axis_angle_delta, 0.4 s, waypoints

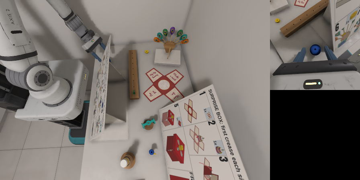R 275 248 67, 48 -30 -83, -53 -85 0, 66. Camera 504 -273 636, -6 44 -90, 100 -1 -7

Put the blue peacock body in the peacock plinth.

position: 0.6 -0.3 -4.7; rotation: -0.01 0.00 -1.00 4.5; gripper: 4.2
